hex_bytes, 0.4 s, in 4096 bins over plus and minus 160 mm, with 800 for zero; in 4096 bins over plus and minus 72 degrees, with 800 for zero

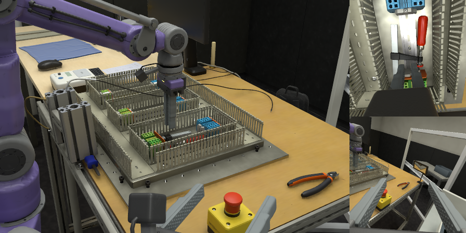R 68 296 360, 49 7 87, 86 -17 -47, 80. L -12 497 941, 0 100 0, 48 0 -88, 12. Camera 593, 0 45 89, 100 0 0

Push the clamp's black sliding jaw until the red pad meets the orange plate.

8008008008008008000009407D597D800800800FED
